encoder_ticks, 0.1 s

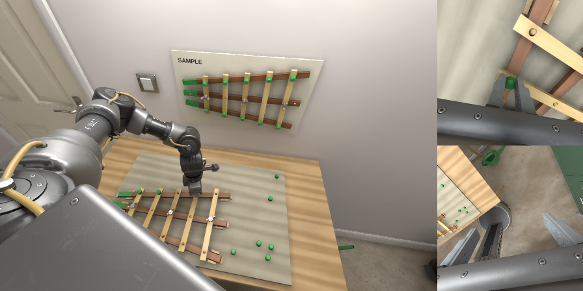R joints -29 140 46 109 -77 41 146, 453 -358 539, 0 0 -100, 0 -100 0, 110. L joints 69 48 -110 100 -56 -20 -91, 423 348 50, 1 0 -100, -76 -65 0, 17. Torso joints 925. Base. Head 33 47. Camera 117 43 781, 58 37 -73, 54 -84 0
1715,3642,2566,3292,1168,2510,3710,110,2835,2592,796,3187,1408,1823,1012,17,925,0,0,2048,2421,2578

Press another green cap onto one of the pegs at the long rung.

1716,3640,2567,3294,1168,2509,3711,110,2836,2591,796,3188,1403,1825,1015,0,925,0,0,2048,2421,2578
